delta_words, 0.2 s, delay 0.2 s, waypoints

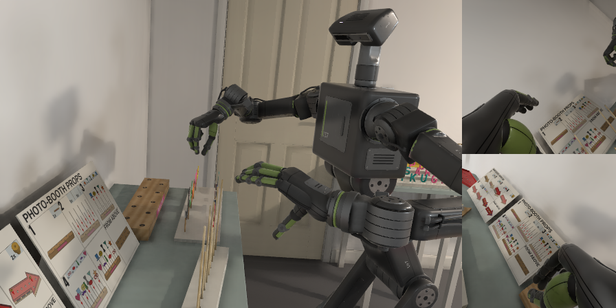R -74 303 1223, -12 97 -21, -81 -22 -54, 6, tips 15 32 125, 16 56 126, 4 50 122, -10 40 66, -22 38 59. L 79 265 692, -66 62 43, 52 79 -33, 96, tips 15 12 123, 21 -106 124, 4 -106 125, -13 -107 122, -28 -104 102. Base. Camera 1371, 2 24 97, 100 -8 0

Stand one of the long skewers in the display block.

R right 2 up 1 tipaway 0 close 1t500500500i500500500m500500500r500500500l500500500 L right 2 tipaway 0 B477576604
